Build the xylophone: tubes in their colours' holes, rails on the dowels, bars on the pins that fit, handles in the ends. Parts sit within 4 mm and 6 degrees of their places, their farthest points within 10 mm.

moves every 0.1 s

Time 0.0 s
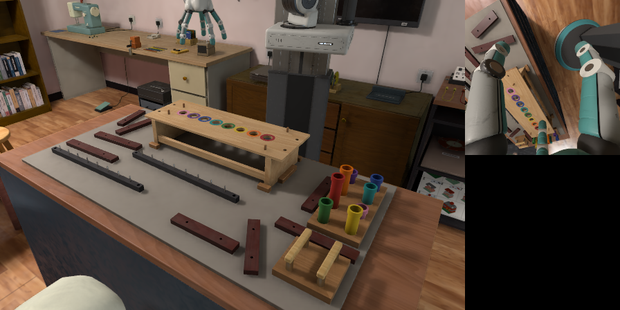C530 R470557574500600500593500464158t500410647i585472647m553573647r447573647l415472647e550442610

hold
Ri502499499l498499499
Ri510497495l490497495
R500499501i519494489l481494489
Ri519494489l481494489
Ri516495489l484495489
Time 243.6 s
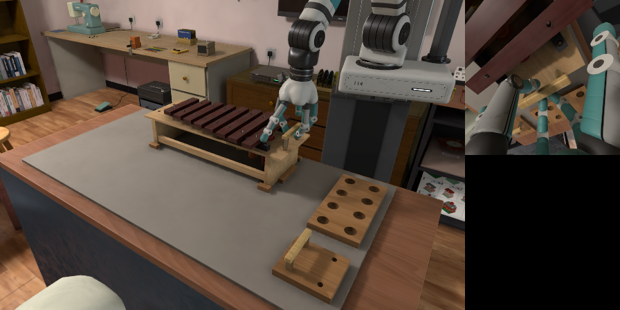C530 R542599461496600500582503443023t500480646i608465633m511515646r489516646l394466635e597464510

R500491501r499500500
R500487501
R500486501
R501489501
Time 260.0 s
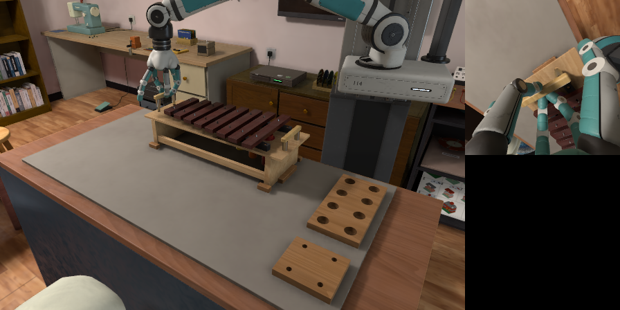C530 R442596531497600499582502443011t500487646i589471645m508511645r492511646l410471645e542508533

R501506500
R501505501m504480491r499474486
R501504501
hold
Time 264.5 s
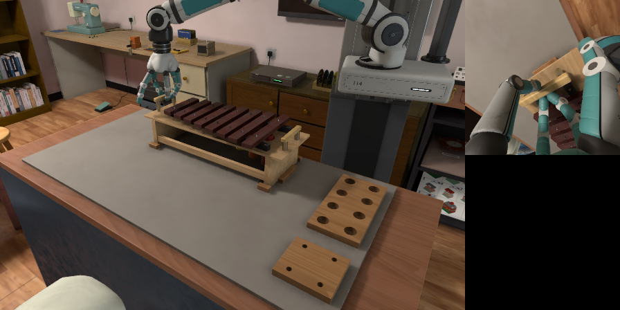C530 R441597531497600499582502443019t500482646i591470644m509515645r492515646l409471644e542509532

R502484500t500499500i511497494m501500500r498501500l490496494
R502487500t500498501i516495490m502501501r497501501l487495492
R501493501m503502501r497501501l483494489
Ri511496492l488496491
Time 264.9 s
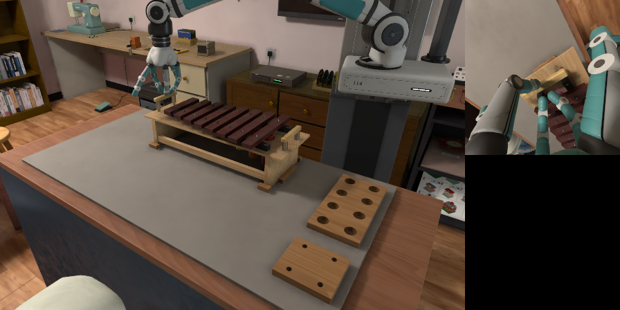C530 R441593531497600500582502443022t500480646i605466635m511515646r490516646l395465635e543507532

Ri508497494m502501501l491497493
Ri506498495r499500500
Rt500503500i504499497m499499501r501498500l496499497
R501501501500501498500t500505500m497497500r502496500
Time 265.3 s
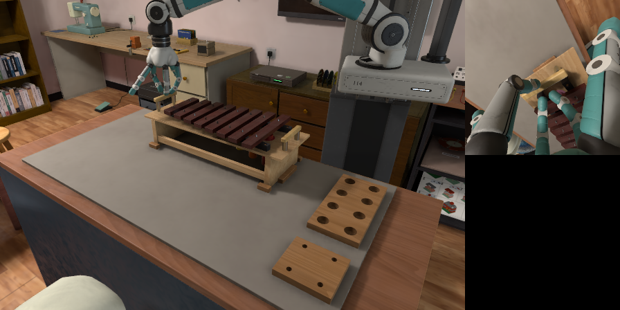C530 R441593531498600500582502443022t500481647i611464631m512516647r489515646l387463629e543507533

R501502502500501497500t500505500m497496500
Rt500505500m497495500r503496500
Rt500505500m497496500r503496500
Rt500505500m497496500r503496500
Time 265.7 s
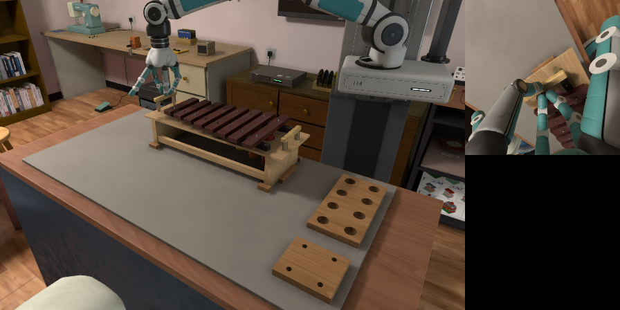C530 R441594532500600500582500443010t500488647i613464629m508511647r492511647l387463629e541510533

Rt500505500m497495500r503496500
Rt500505500m497495500r503496500
R500501500t500505500m499498500r500500499
R500504501t500503498m497496497r503497498
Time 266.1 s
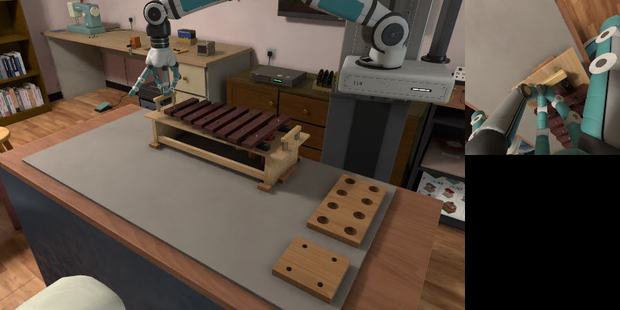C530 R441594532500600500582500443004t500494647i613464629m507509648r493509647l387463629e541510533

R501506501t500511492i498501502m492490491r508490492l503501502
R502510500t500519484i495501504m486481484r513482485l505502505
R501511500t500523481i494502505m484478480r516479481l506502505
R501512500t500521483i494502505l506502505
